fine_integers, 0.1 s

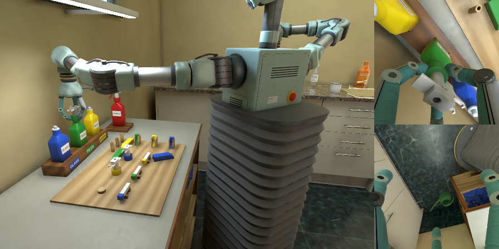R 306 -387 312, 0 0 -100, 0 100 0, 142, tips 0 -82 147, 71 41 147, -71 41 147. L 437 658 178, 0 0 -100, -73 -68 -1, 30, tips 0 23 146, 20 -12 146, -19 -11 146. Base. Camera -569 703 494, 80 -48 -36, -51 -86 2
30643,-38735,31181,-20,-31411,-9,14210,0,-8182,14668,7069,4080,14674,-7070,4080,14674,43650,65808,17834,-28760,12495,-27,2974,0,2342,14580,2025,-1178,14589,-1895,-1072,14604,0,0,0

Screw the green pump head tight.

30641,-38740,31181,-19,-31412,-24,14210,0,-8180,14669,7068,4079,14675,-7068,4079,14675,43571,65759,17672,-27259,15525,-25,1498,0,1539,14278,1033,-584,14188,-900,-475,14105,-4,16,0
